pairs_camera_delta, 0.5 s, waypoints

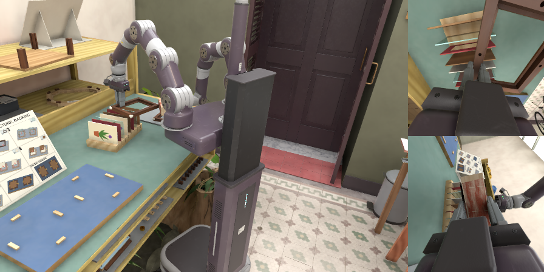R -197 -152 1580, -78 26 -57, 6 -88 -47, 49. L -424 -167 1561, -7 89 45, 81 31 -49, 15. Base. Camera 786, 6 -89 -46

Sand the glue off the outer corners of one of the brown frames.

R: position x=+9 y=-3 z=+7 rotation rx=+0.0 ry=-0.7 rz=-0.4 grip=-8 | L: position x=+7 y=+9 z=-16 rotation rx=+1.4 ry=-15.0 rz=-9.0 grip=-15 | base forward=+0 left=+0 turn_left=+0.0
